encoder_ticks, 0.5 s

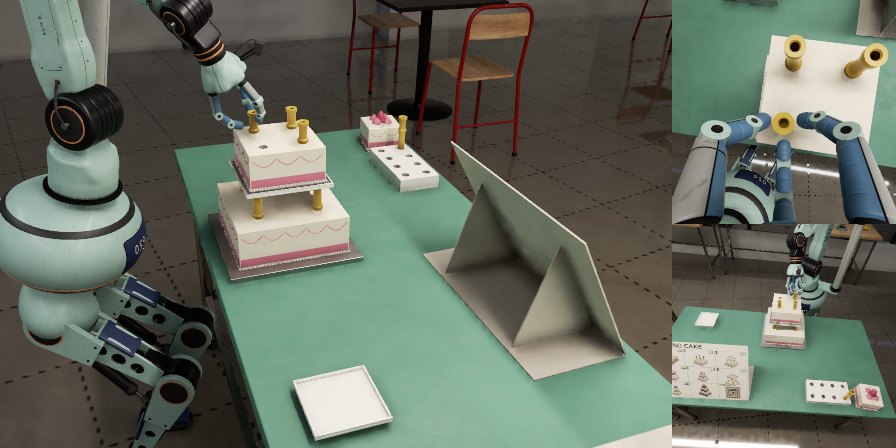R joints 16 -26 135 32 46 57, 307 3 287, 38 24 -89, 1 -97 -26, 34, tips 0 -25 146, 22 13 147, -22 12 147. Torso joints 153. Base. Camera 510 -1309 779, -1 87 -50, 100 2 1
2233,1747,3587,2414,2576,2697,34,0,-25,146,22,13,147,-22,12,147,153,0,0,2048

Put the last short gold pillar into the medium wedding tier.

2189,1714,3505,2370,2660,2786,34,0,-25,146,21,12,147,-22,12,147,153,0,0,2048
